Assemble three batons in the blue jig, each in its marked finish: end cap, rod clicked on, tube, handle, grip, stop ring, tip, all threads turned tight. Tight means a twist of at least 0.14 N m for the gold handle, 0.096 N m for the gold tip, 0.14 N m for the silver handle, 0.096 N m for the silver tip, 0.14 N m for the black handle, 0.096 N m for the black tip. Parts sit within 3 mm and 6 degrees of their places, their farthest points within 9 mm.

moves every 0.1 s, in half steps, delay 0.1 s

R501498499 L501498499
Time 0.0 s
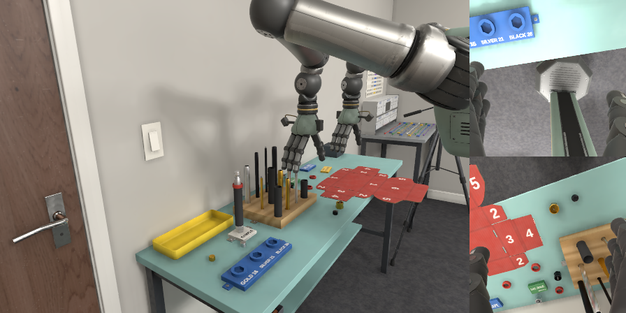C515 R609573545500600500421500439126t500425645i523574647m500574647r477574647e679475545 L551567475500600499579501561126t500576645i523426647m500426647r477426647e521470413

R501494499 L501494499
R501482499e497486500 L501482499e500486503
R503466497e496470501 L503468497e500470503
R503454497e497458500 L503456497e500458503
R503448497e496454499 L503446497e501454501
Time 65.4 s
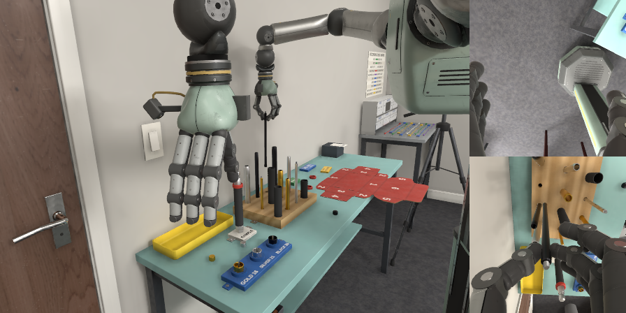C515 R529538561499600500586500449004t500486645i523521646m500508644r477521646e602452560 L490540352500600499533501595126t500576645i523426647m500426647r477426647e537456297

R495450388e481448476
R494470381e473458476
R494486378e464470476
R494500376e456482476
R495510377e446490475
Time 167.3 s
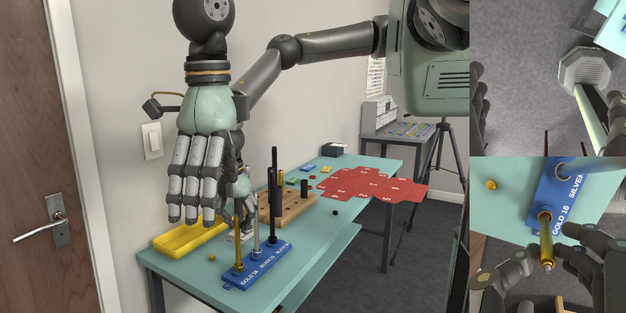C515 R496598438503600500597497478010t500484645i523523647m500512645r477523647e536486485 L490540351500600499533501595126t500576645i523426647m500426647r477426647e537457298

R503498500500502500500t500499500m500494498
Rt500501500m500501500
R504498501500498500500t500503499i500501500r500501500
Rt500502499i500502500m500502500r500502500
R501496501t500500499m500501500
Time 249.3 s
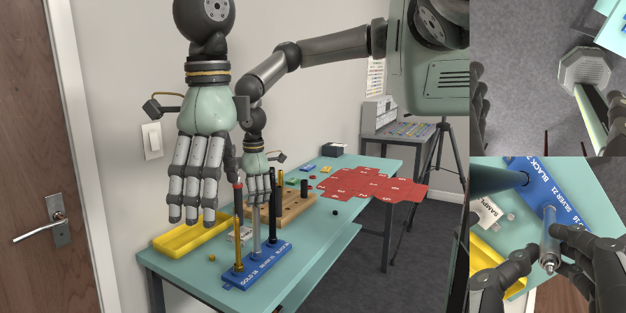C515 R510589456501600500506500400018t500483645i523510645m500519647r477511645e544488514 L490540351500600499533501595126t500576645i523426647m500426647r477426647e537456298

R504500501500618503500t500516494i500495498m500482494r500495498e499498499
R506500500500618500500t500517492i500495498m500481493r500495498e499506496
R506500500500618500500t500516493i500497499m500480493r500497499e499500496
R504500501500616503500t500513495i500499500m500482494r500499500e499506496
R503500500501616501500t500511496i500501501m500483495r500501501e497498494
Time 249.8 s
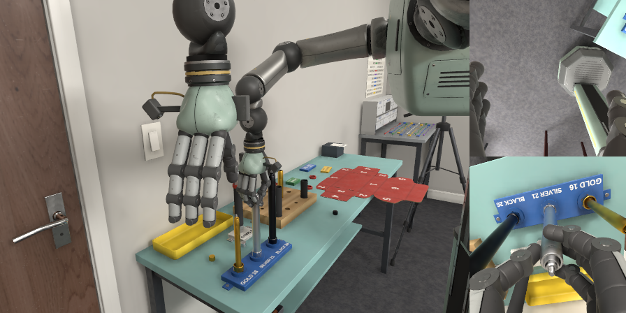C515 R511589456500600500414500450017t500486644i523504643m500521648r477506643e544488515 L490540351500600499533501595126t500576645i523426647m500426647r477426647e537456298

R503500500500604500500t500510496
R503500500501580501500t500509497i500502501m500484495r500502501e500508497
R503500500501550501500t500507498i500502501m500485495r500502501
R501500501500522500500t500506498i500503501r500503501
Rt500505499m500486496
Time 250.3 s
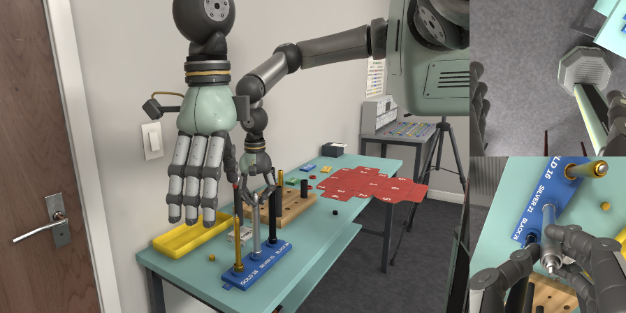C515 R511589455500600501401500510018t500485645i523507644m500520648r477508645e544489514 L490540351500600499533501595126t500576645i523426647m500426647r477426647e537456298

R503500503t500504499i500502501
Rm500487496
Rt500503499m500493498
R501500501500500500500t500501500i500499500m500499500
Rt500500499i500500499m500501500
Rm500501500r500501500
R504500501499490501500t500499500i500502500m500501500
R503500503499470501500m500501500r500502500
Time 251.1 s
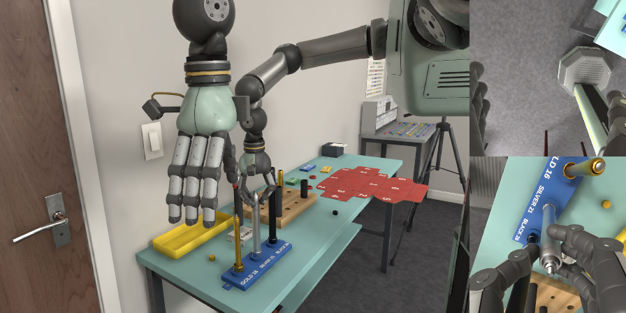C515 R511589455500600500400500508022t500483645i523509644m500522648r477510645e544489515 L490540351500600499533501595126t500576645i523426647m500426647r477426647e537456298

R501498504500442500500t500495500i500505500m500505499r500505500
R500498506500414500500t500491500i500512501m500506499r500511501e491476489
R497498506500396500500t500491500i500513502r500512502
R493498504500390500500t500494500m500501500
R493498501499390499500t500498500i500506501m500499500r500505501e490466482
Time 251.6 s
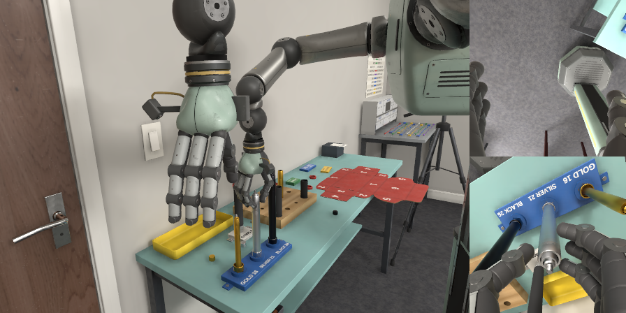C515 R509589456500600501425500434036t500474645i523521646m500527647r477522646e543483513 L490540351500600499533501595126t500576645i523426647m500426647r477426647e537456298

R494498497499386499500m500497499
R497498497500388500500r500502500
R500498494500388500500e490466473
R504498493500390500500
R506498494499390499500
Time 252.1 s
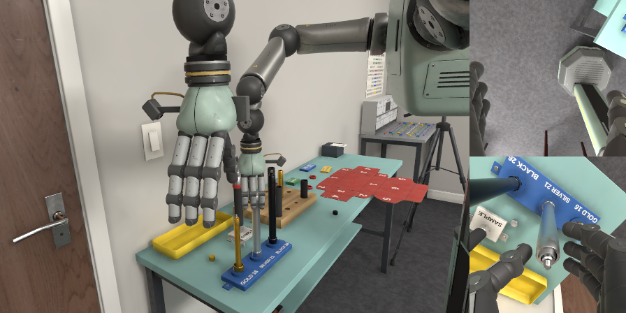C515 R508589455500600500521500402034t500474645i523524647m500525646r477525647e540474507 L490540351500600499533501595126t500576645i523426647m500426647r477426647e537457297

R507498496500390497500
R507498496500388500500e493466465
R510498496500388500500
R510498499500388500500e497484483
R510498499499388499500e500498500
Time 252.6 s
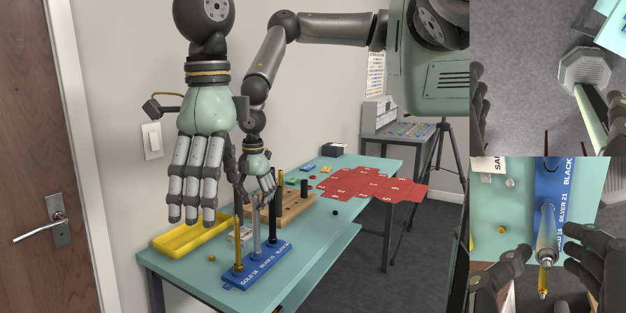C515 R510589453500600501598500480034t500474645i523524647m500525646r477525647e539466501 L490540351500600499533501595126t500576645i523426647m500426647r477426647e537456298

R510498501499388499500e500500500
R510498504500388500500e500506503
R509498506500388500500
R509500506499388499500e500498497
R509498506500388500500e501506507
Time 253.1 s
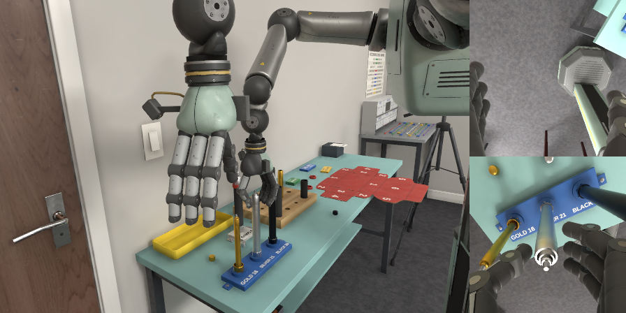C515 R512589454500600500566500575034t500474645i523524647m500525646r477525647e540465502 L490540351500600499533501595126t500576645i523426647m500426647r477426647e537456298

R509498506500390500500e500502500
R504498510500390500500e500498500
R503498511499386499500e500494497
R501498510499388499500e500498497
R500498508500388500500e500488492
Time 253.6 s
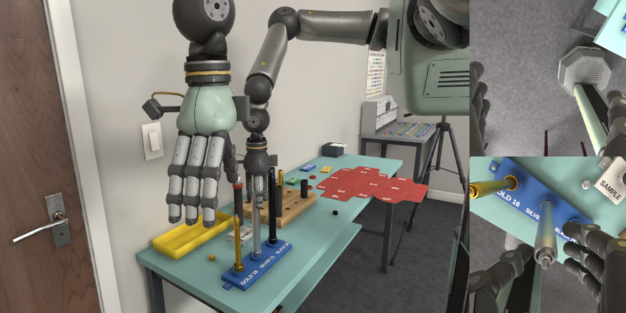C515 R512589456500600500477500597034t500474645i523524647m500525646r477525647e540464503 L490540351500600499533501595126t500576645i523426647m500426647r477426647e537456298

R499498507500388500500
R499498504500400500500
R500498503500424500500
R501498504500452500500
R503498503500480500500
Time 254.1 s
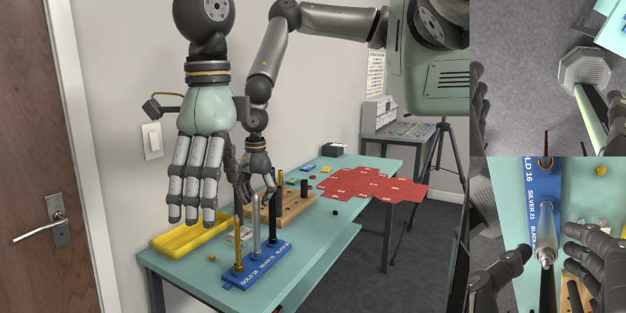C515 R511589457500600501415500552034t500474645i523524647m500525646r477525647e540458498 L490540351500600499533501595126t500576645i523426647m500426647r477426647e537456298

hold
R501500501500500500500
hold
hold
R504498499t500504500i500497500m500497500r500497500
